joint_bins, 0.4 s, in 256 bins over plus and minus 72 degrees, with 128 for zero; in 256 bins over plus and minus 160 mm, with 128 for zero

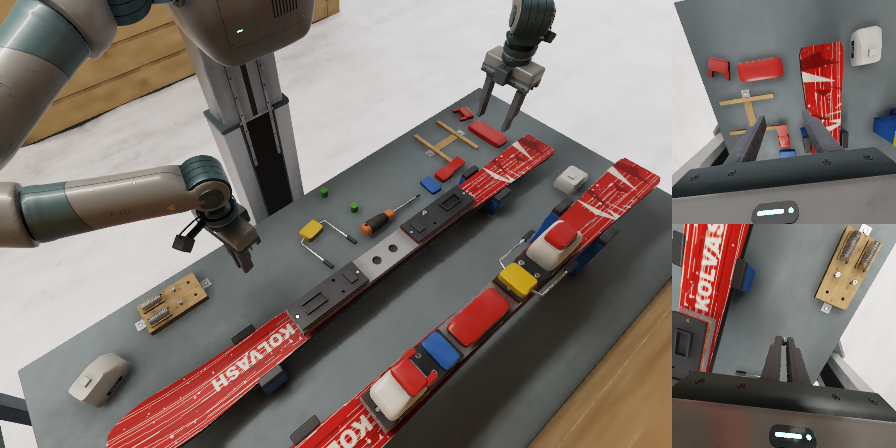R joints 66 62 -101 135 59 -76 -25, 378 -291 103, 0 0 -100, -97 -22 0, 9. L joints 89 74 -115 119 76 -68 -42, 449 433 146, 0 0 -100, 100 0 0, 68. Torso joints 892. Base. Camera 833 -361 801, -48 33 -81, 62 78 -4

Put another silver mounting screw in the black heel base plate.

140 97 125 116 139 125 82 1 128 128 128 128 128 128 128 135 129 128 128 128
